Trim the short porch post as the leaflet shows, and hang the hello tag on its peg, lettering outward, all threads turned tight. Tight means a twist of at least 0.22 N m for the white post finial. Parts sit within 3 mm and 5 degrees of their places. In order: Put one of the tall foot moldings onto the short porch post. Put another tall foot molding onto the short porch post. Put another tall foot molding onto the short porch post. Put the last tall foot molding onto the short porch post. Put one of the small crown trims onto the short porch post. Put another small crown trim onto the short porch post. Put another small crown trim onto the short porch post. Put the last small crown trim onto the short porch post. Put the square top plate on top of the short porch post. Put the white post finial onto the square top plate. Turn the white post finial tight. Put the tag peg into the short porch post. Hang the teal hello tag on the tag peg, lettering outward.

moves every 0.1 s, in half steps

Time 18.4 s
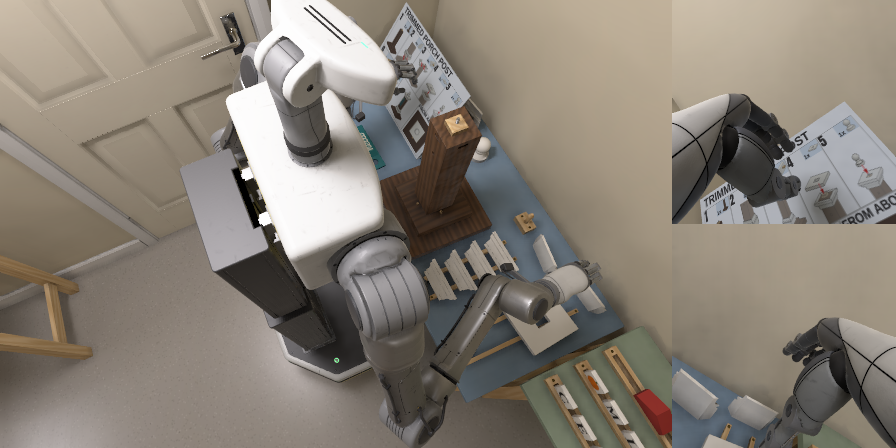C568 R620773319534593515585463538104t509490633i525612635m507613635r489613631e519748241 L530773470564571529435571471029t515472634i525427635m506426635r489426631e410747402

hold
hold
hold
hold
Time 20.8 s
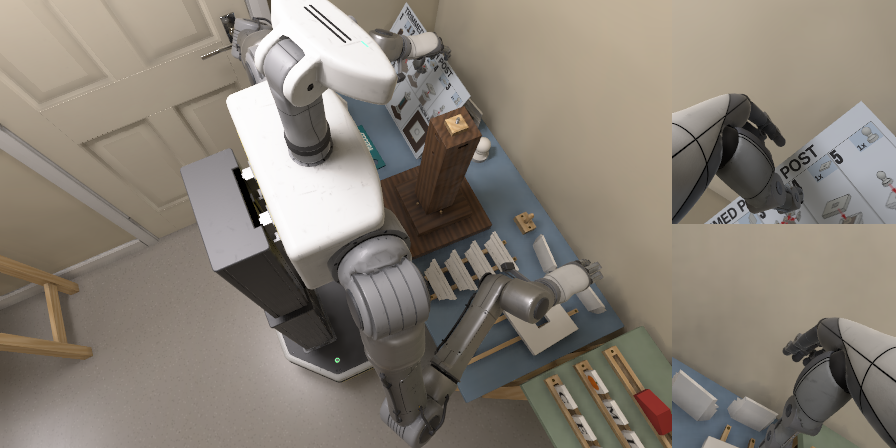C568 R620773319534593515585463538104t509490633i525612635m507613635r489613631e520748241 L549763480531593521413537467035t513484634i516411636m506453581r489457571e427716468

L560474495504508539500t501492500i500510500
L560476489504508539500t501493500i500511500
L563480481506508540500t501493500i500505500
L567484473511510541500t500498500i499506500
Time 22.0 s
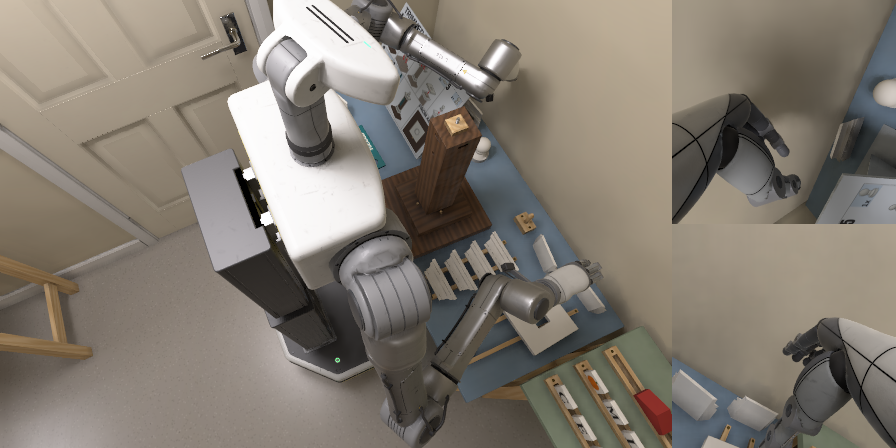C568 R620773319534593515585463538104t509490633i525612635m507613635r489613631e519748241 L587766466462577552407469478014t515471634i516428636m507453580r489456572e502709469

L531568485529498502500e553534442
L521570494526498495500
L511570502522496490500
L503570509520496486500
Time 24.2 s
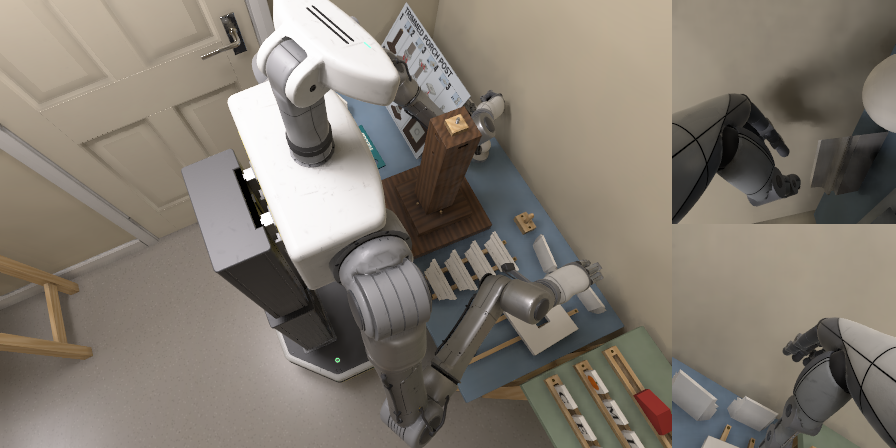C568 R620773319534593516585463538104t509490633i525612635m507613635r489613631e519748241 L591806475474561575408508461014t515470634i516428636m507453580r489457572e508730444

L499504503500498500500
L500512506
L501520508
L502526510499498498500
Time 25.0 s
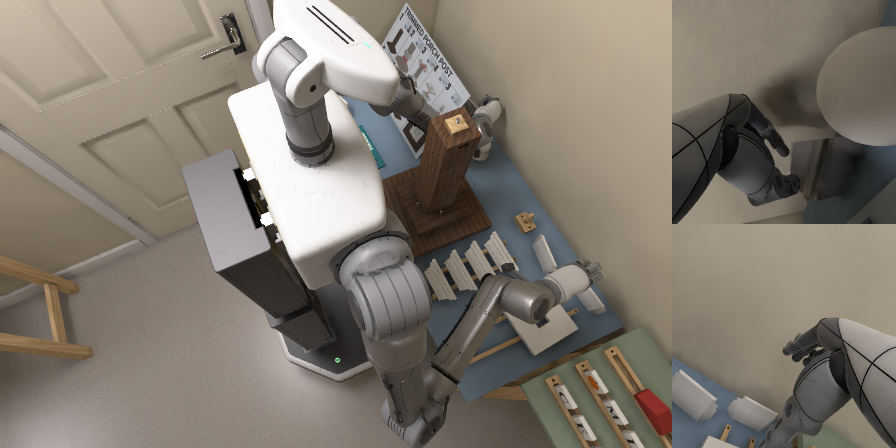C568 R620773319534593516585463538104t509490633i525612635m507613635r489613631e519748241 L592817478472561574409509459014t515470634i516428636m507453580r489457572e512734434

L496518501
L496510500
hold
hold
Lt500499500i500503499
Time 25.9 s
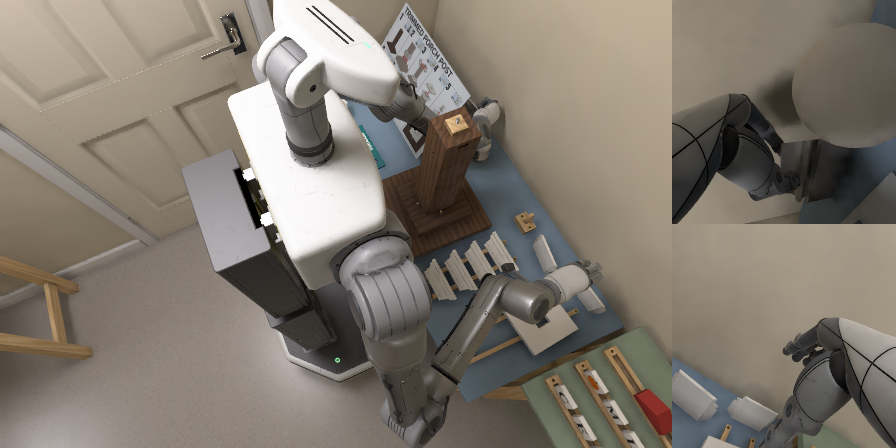C568 R620773319534593516585463538104t509490633i525612635m507613635r489613631e519748241 L592819478472561574409509459006t516466635i517435636m507453580r489457572e513735430

Lt501494500i501506500
Lt501495500i500506500
Lt501494500i500506500
Lt501496498i501505498r500500499
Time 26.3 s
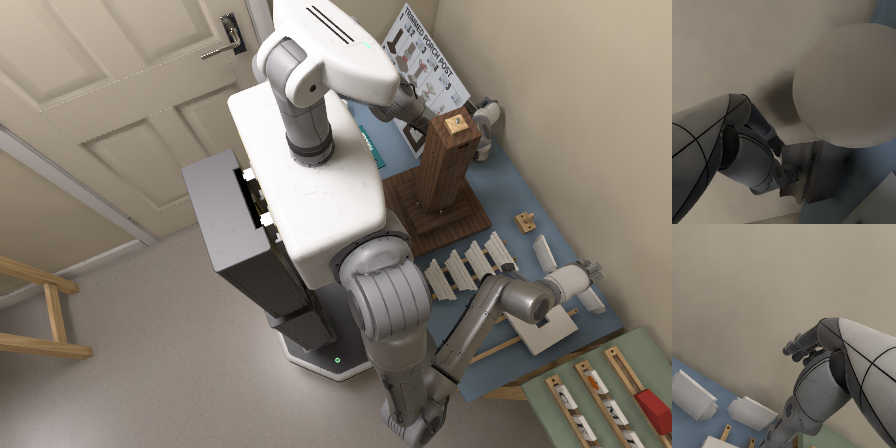C568 R620773319534593516585463538104t509490633i525612635m507613635r489613631e519748241 L592819478472561574409509459000t517461635i517439636m506453580r489457572e513735430

Lt501490496i502511495m500500497r500500497
Lt502483494i503517493
Lt502482493i503517493m500500496r500500497
Lt502482494m500500497r500500497
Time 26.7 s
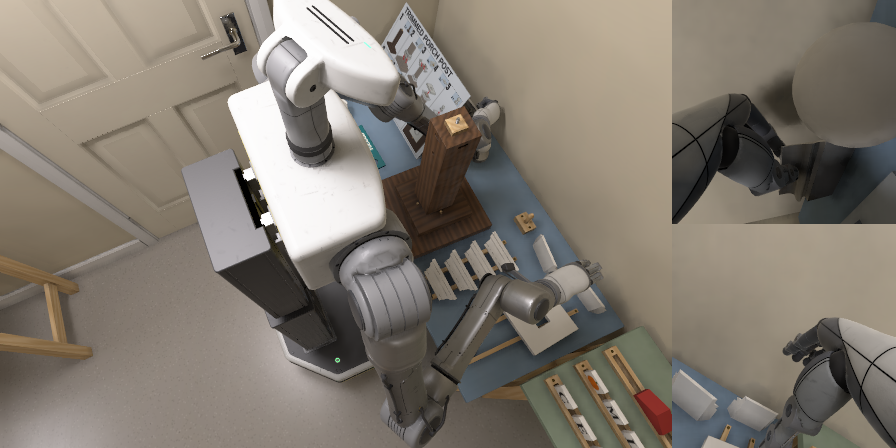C568 R620773319534593516585463538104t509490633i525612635m507613635r489613631e519748241 L592819478472561574409509459000t517460634i518441635m506453577r489456569e513735430

Lt501483494m500500497r500500497
Lt501483494m500500497r500500497
Lt501483494m500500497r500499497
Lt501483494m500500497r500499497
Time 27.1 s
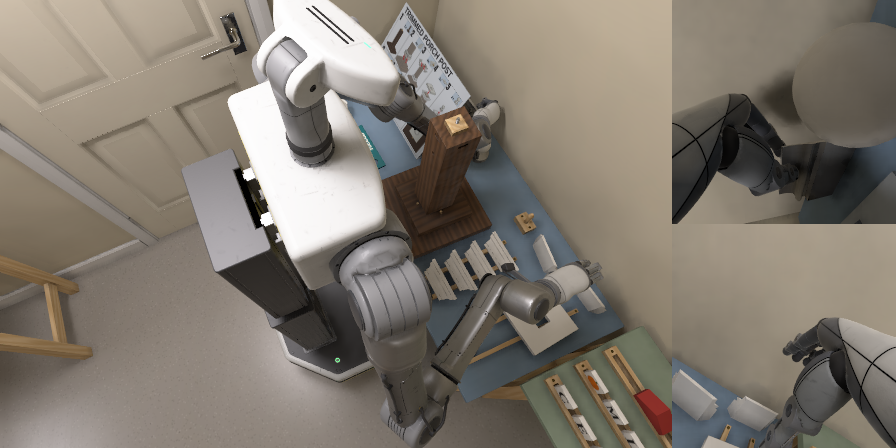C568 R620773319534593516585463538104t509490633i525612635m507613635r489613631e519748241 L592819478472561574409509459000t517460634i518441636m507452573r489456565e513735430

Lt501483494m500500497r500499497
L496490501t501483494m500500497r500499497
L496482500t501483494m500500497
L496468500t501483494m500499497r500499499
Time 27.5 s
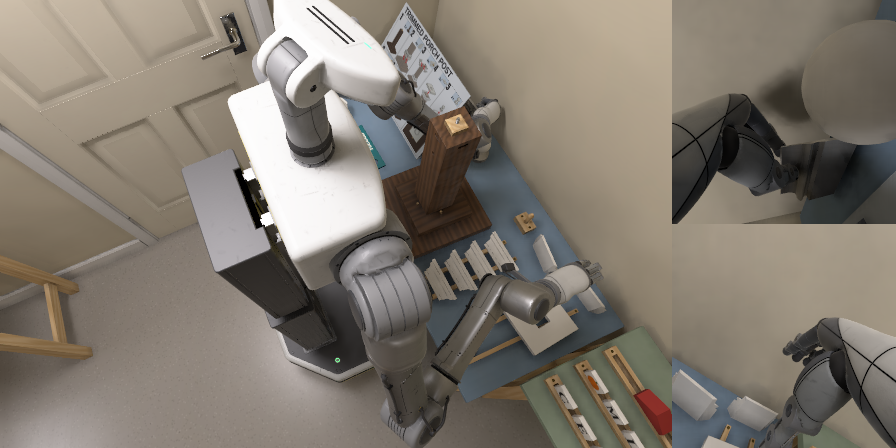C568 R620773319534593516585463538104t509490633i525612635m507613635r489613631e519748241 L592818478472561574409509459000t517460634i518441636m507452569r489455561e512734433

L497456497t501483494r500499499
L498446494499504503500t501483494e486476554
L500442489499508503500t501483494
L508444482500516504500t501483494
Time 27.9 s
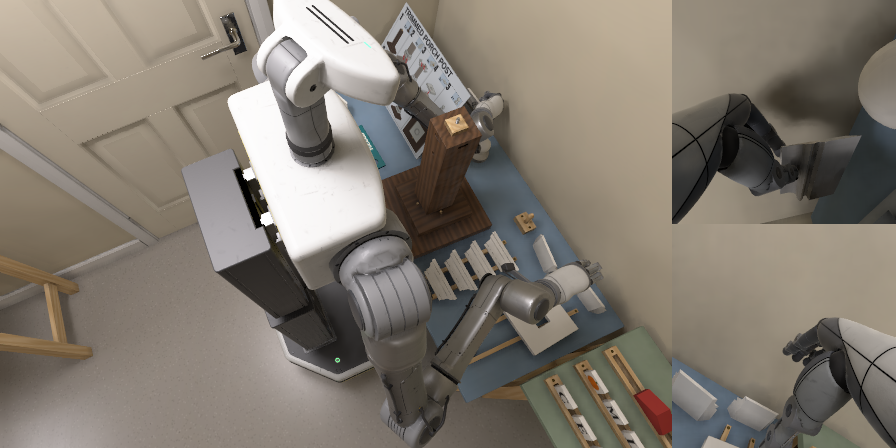C568 R620773319534593516585463538104t509490633i525612635m507613635r489613631e519748241 L592809477474561574408508461000t517460634i518441636m507451568r489454560e508730445

L514448474498526505500t501483494
L518450468496530506500t501483494
L518452468496532506500t501483494
L515454467494534507500t501483494
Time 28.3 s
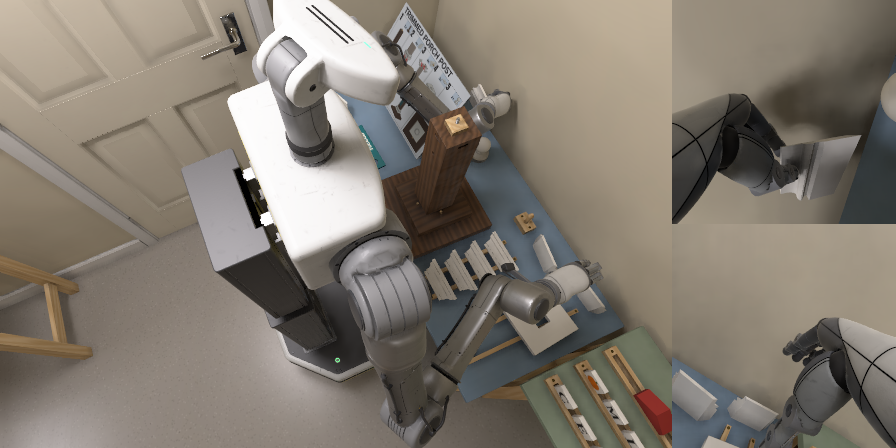C568 R620773319534593516585463538104t509490633i525612635m507613635r489613631e519748241 L595798472486562577402504479000t517460634i518441636m507451567r489454560e504724455

L513454465494536507500t501483494e489460547
L511454466493538505500t501483494e487456547
L507454466493540505500t501483494e485456546
L503456467493540505500t501483494e482456543
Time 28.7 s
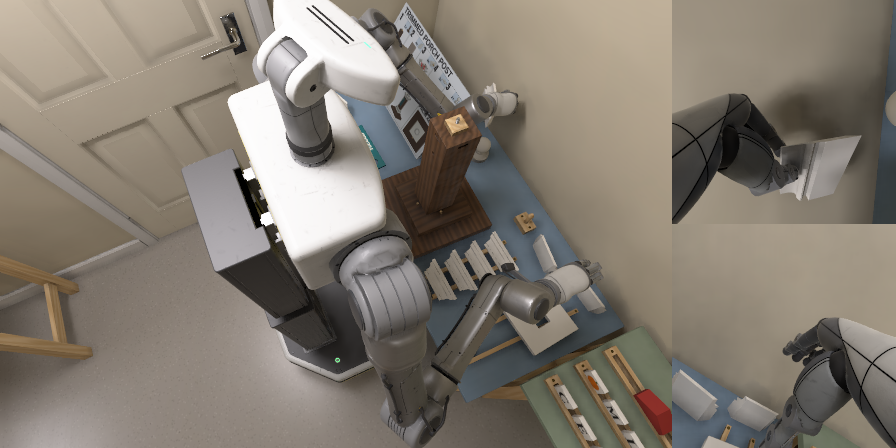C568 R620773319534593516585463538104t509490633i525612635m507613635r489613631e519748241 L599789464504565576400500506000t517460634i518441636m507451567r489454560e500715465

L498460467492540503500t501483494e479456542
L493460469492540503500t501483494
L486464469491540503500t501483494
L479468467490542502500t501483494
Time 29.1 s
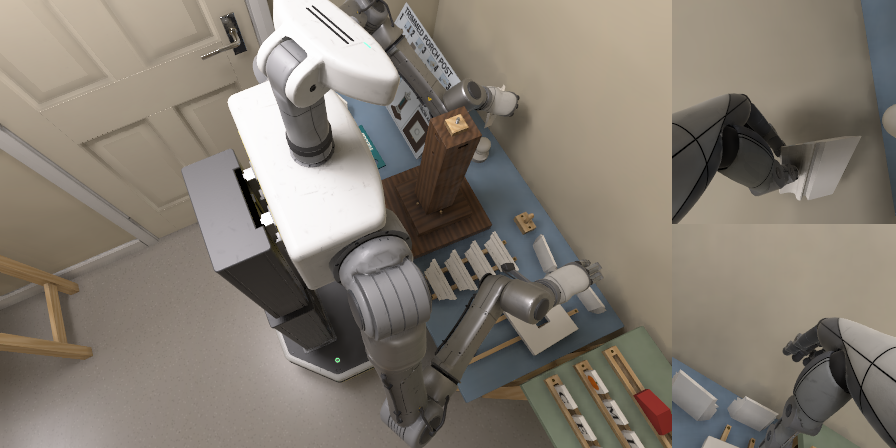C568 R620773319534593516585463538104t509490633i525612635m507613635r489613631e519748241 L599780456526569567407498538000t517460634i518441636m507451567r489454560e495706474

L471472468491544499500t502483494
L457478469493544498500t502483494
L443484468492546496500t502483494
L430496466492544496500t502483494
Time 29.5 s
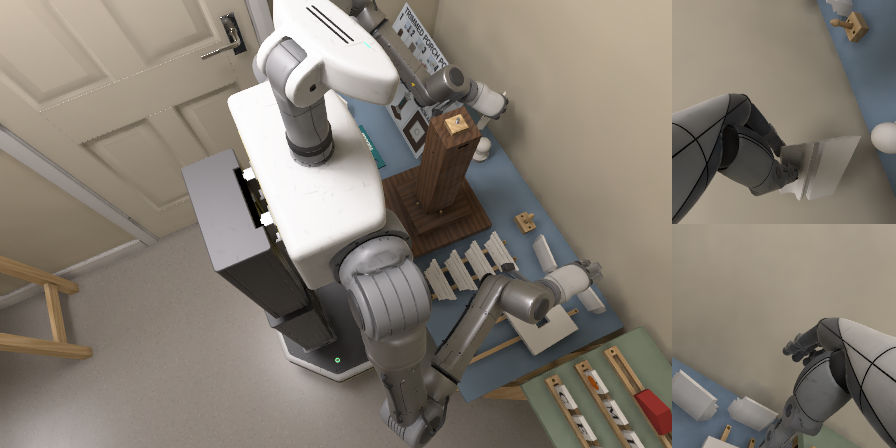C568 R620773319534593516585463538104t509490633i525612635m507613635r489613631e520748241 L591775448546572552424502565000t517460634i518441636m507451567r489454560e483700481

L419506466493542494500t502483494
L411516467495538493500t502483494
L405524467497534492500t502483494
L407530468500528494500t502483494
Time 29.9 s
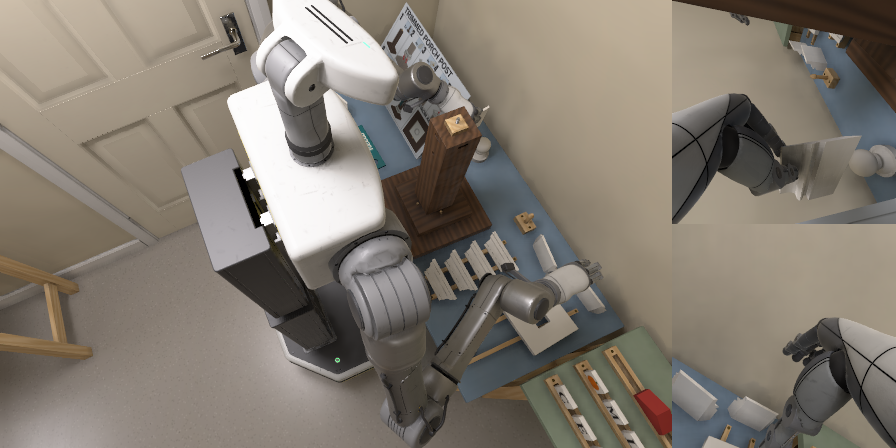C568 R620773319534593516585463538104t509490633i525612635m507613635r489613631e520748241 L574777440562571535445507583000t517460634i518441636m507451567r489454560e462705481

L409536467502524493500t502483494
L413540466504520492500t502483494
L412544464504516492500t502483494
L413546461504512492500t502483494
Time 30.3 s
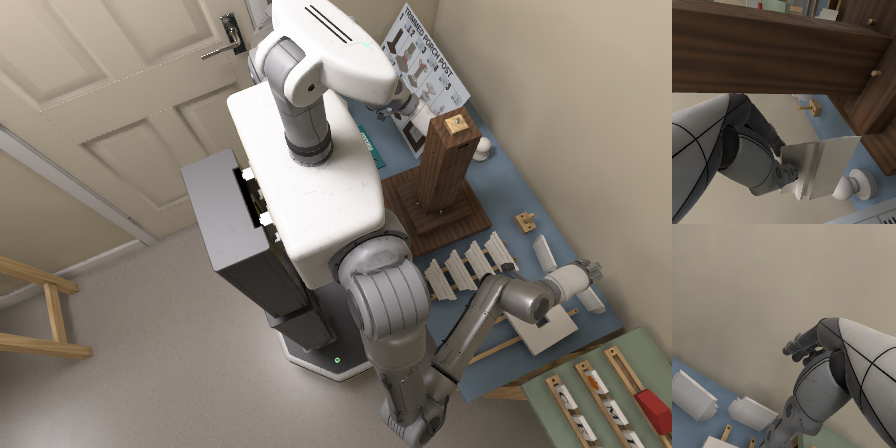C568 R620773319534593516585463538104t509490633i525612635m507613635r489613631e520748241 L556785433570567526459508591000t517460634i518441635m507451567r489454560e438719470

L415546459504510494500t502483494
L423546458504508494500t502483494
L432546459504508494500t502483494
L450548467t502483494e445542414
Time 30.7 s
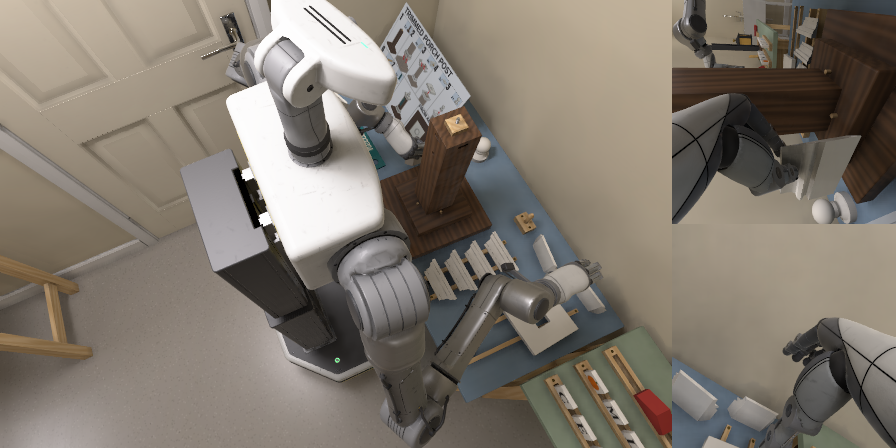C568 R620773319534593516585463538104t509490633i525612635m507613635r489613631e520748241 L540795424575563523466507594000t517460634i518441635m507451567r489454560e418730451

L466548478503502497500t502483494e469536426
L483542487t502483494e488528449
L493532494t502483494e500520470
L499516498t502483494e504512488
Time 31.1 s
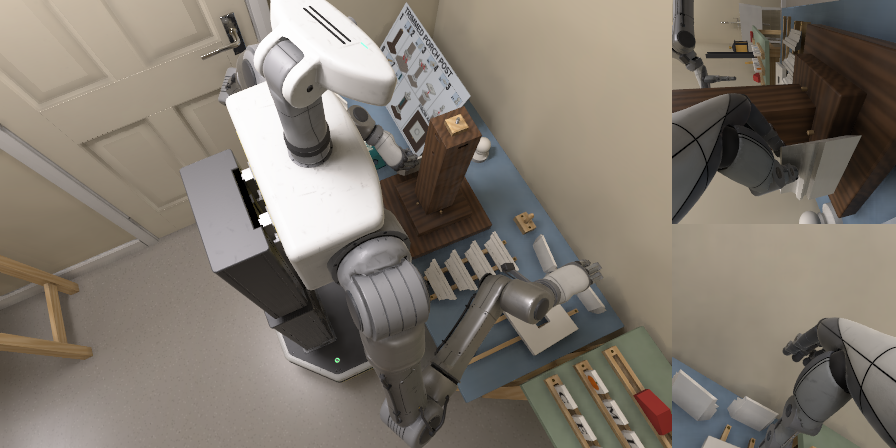C568 R620773319534593516585463538104t509490633i525612635m507613635r489613631e520748241 L535804421576561522467506594000t517460634i518441635m507451567r489454560e414736439

L500504500t502483494e503504497
Lt502483494e503498501
Lt502483494
Lt502483494
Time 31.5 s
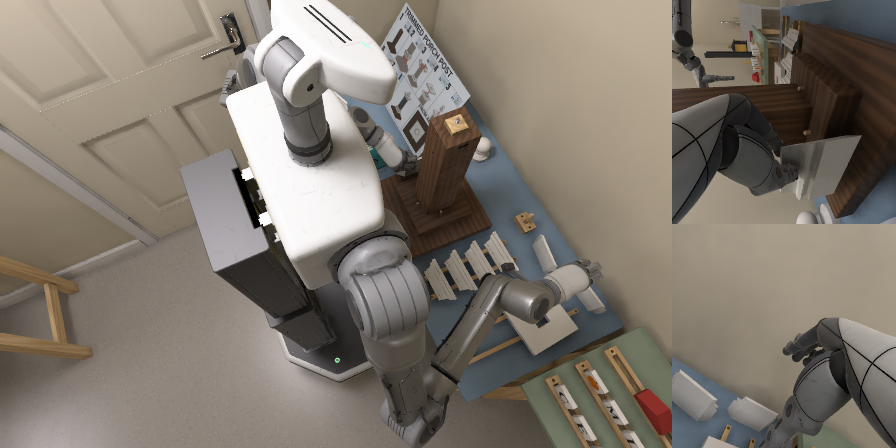C568 R620773319534593516585463538104t509490633i525612635m507613635r489613631e520748241 L535804421576561523467506594000t517460634i518441635m507451567r489454560e414737439

Lt502483494
L499500498t502483494
L499502498502500499500t502483494
L499506498t502483494
L497508499503498497500t502483494
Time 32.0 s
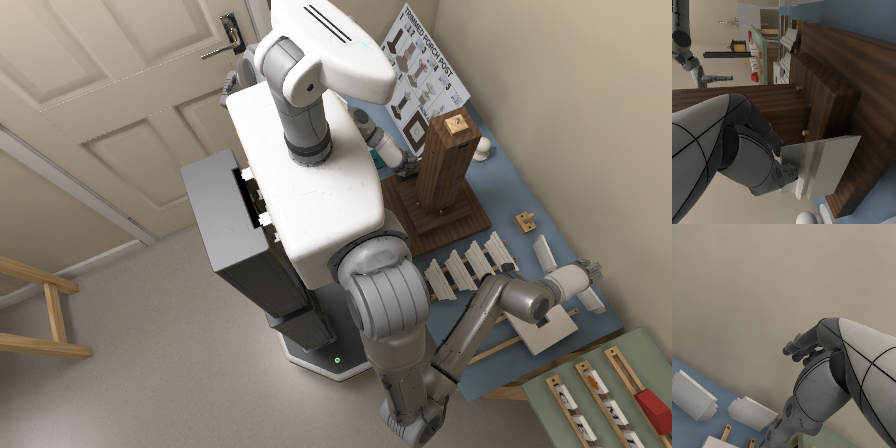C568 R620773319534593516585463538104t509490633i525612635m507613635r489613631e520748241 L535805421576561523467506594000t517460634i518441635m507451567r489454560e414737438

L499510498t502483494
L499510496503500497500t502483494
L499510498t502483494
L497510499t502483494
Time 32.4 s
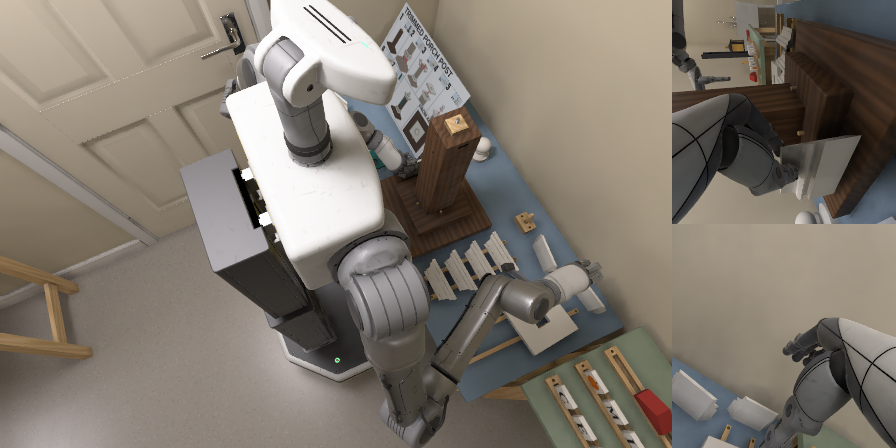C568 R620773319534593516585463538104t509490633i525612635m507613635r489613631e520748241 L536808421577559524467505594000t517460634i518441635m507451567r489454560e414740433

L498510501t502483494
L497508499t502483494
L499506498t502483494
L499504498t502483494
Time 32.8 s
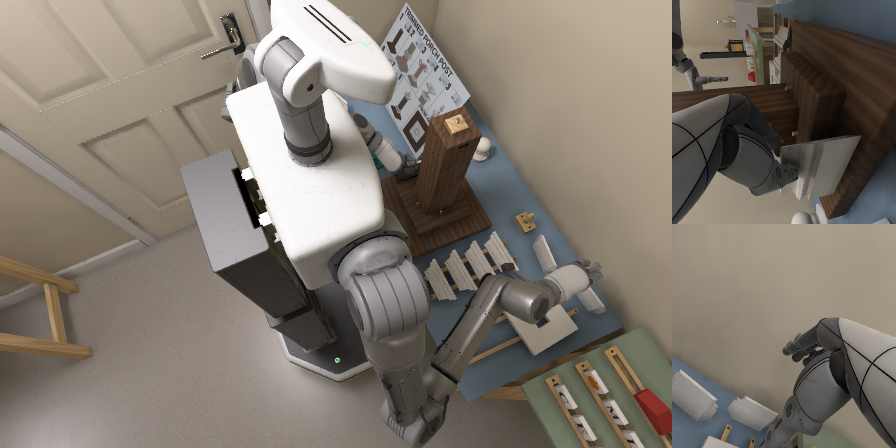C568 R620773319534593516585463538104t509490633i525612635m507613635r489613631e520748241 L536810421577559525467505594000t517460634i518441635m507451567r489454560e414741432

Lt502483494
Lt502483494
Lt502483494
Lt502483494
L497500499t502487496i502513495
Lt500496499i500504499
Lt500501500i500499500
hold
Li500499500
Lt500501500
Lt500503500i500497500
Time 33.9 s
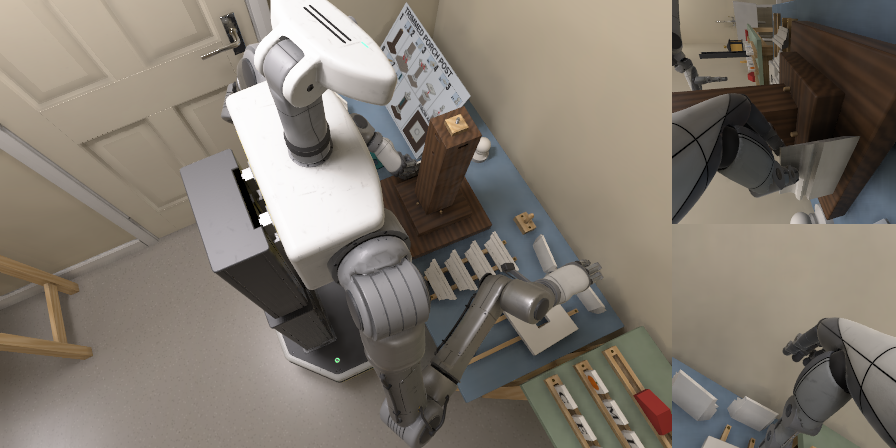C568 R620773319534593516585463538104t509490633i525612635m507613635r489613631e520748241 L535810421577559525466504594001t516462634i518439636m507451567r489454560e415741431

Lt499507499i499492499m500501503r500501503
Lt499509499i499489499m500501505r500501506
Lt499507500m500501508r500501506
Lm500500505r500501506
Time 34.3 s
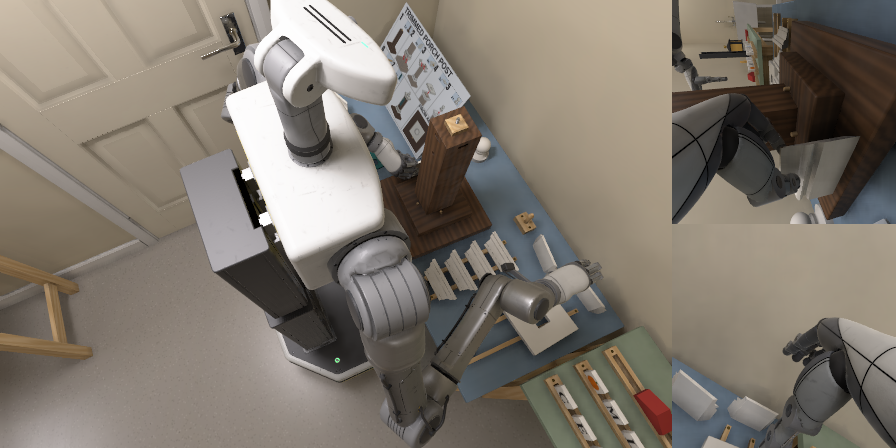C568 R620773319534593516585463538104t509490633i525612635m507613635r489613631e520748241 L535810421577559525466504594014t515471634i517429635m507453573r489455565e415741431

Lm500499504r500501505
Lm500500502r500501504
L497490499m500500502
L497478499m500500502
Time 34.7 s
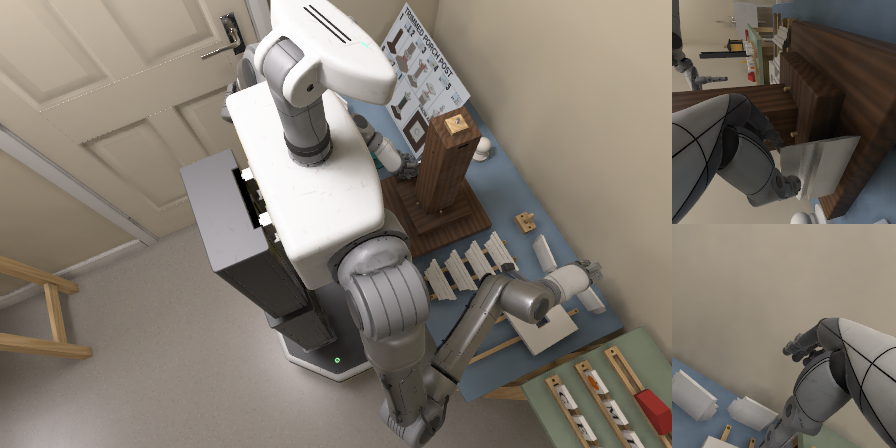C568 R620773319534593516585463538104t509490633i525612635m507613635r489613631e520748241 L535810421577559525466504594016t515472634i517427635m507453577r489456571e414741432

L495462498m500500502
L493450498t500499500m500500502
L492450496m500500502
L494460496
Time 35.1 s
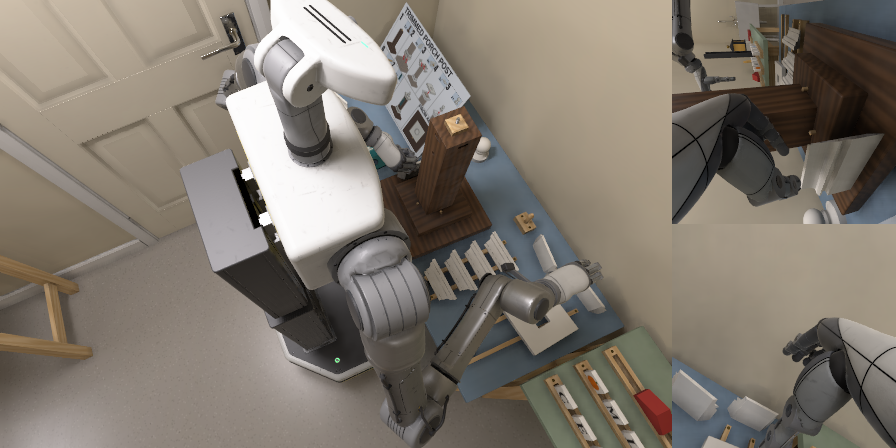C568 R620773319534593516585463538104t509490633i525612635m507613635r489613631e520748241 L534801421577559525466504594015t515471634i517427635m507453579r489456571e412735439

L497476499m500500501
hold
hold
hold
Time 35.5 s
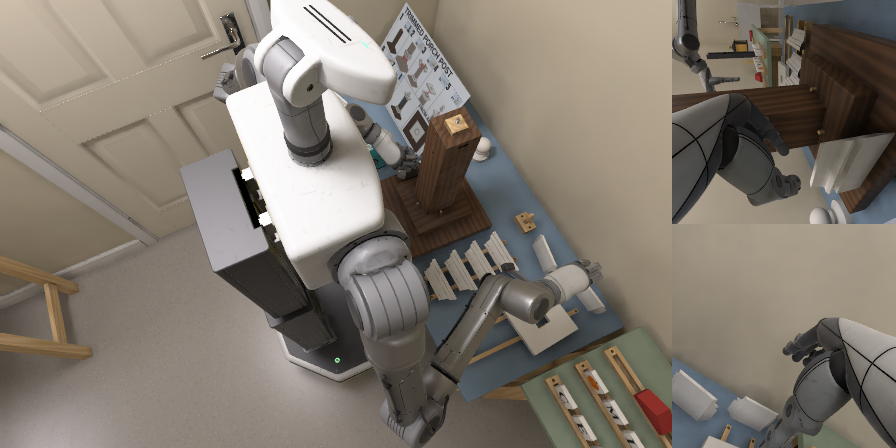C568 R620773319534593516585463538104t509490633i525612635m507613635r489613631e520748241 L534798421577559525466504594015t515471634i517427635m507453580r489456571e411733441

L499498498494496502500t499503500i499497501
L500498500489494504500t499506500i499494501
L501496502486492507500t498509500i499491500
L501496502482490509500t498510500i500490500
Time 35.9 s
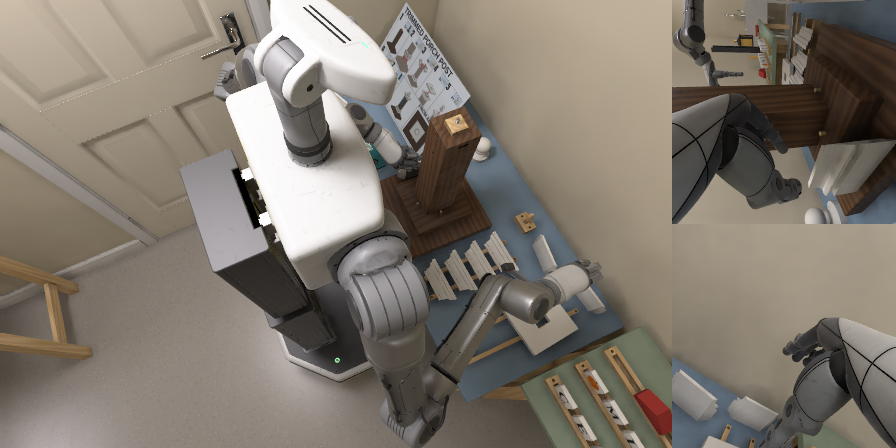C568 R620773319534593516585463538104t509490633i525612635m507613635r489613631e520748241 L534798421574563523463510592024t514477634i516421636m507453580r489456571e412733443

L503496501480488509500t498511500i500489500
L502496499478486510500t498511500i500489500
L503496501478486510500t498511500i500489500
L503496501478488510500t498511500i500489500
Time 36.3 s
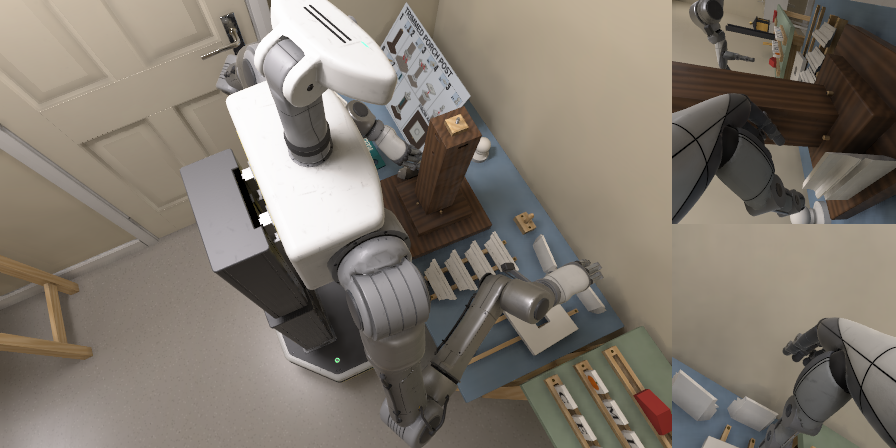C568 R620773319534593516585463538104t509490633i525612635m507613635r489613631e520748241 L535798421567572520453521586045t512491634i516407636m507453580r489456571e414731446

L503496501477488508500t498511500i500490500
L503496501479488508500t498511499i500490499
L503496501480488509500t498510499i500490499
L503496501478486510500t499509499i501491499
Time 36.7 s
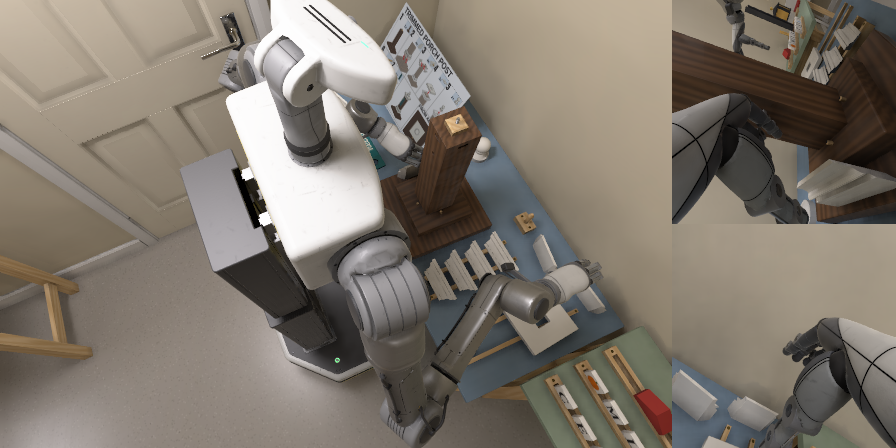C568 R620773319534593516585463538104t509490633i525612635m507613635r489613631e520748241 L535797421561578514445529578063t510503634i516395635m507453580r489456571e416730449

L501498502478486510500i500495499
L503496501478488510500
L503496503478488510500
L503498503478486510500i500499500
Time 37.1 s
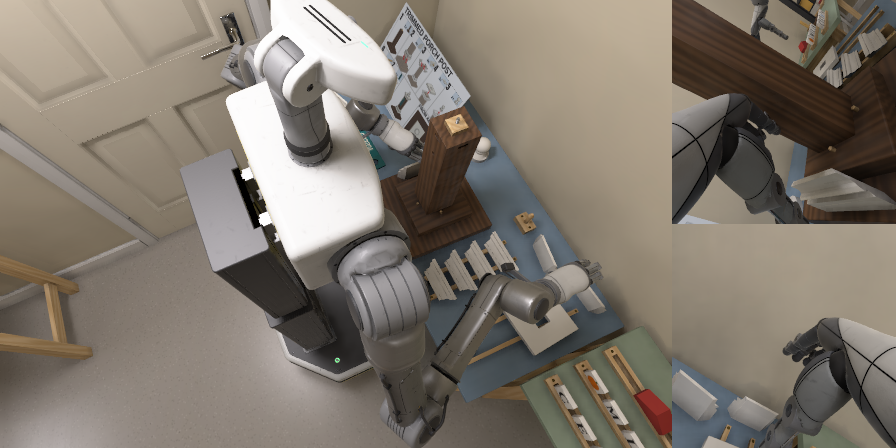C568 R620773319534593516585463538104t509490633i525612635m507613635r489613631e520748241 L536797421553584506435536567073t509510633i516389635m507453580r489456571e418729452

L501498502476484511500
L503496503474484512500
L503496503473484512500
L503496503469482514500
